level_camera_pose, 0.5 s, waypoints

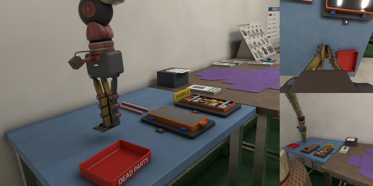R -92 227 556, 3 100 -3, 77 -4 -64, 11. Base. Camera 1088, -2 28 96, 100 8 0
R477557389503600497577496436011 B500500500

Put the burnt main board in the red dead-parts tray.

R483557362503600498581496441006
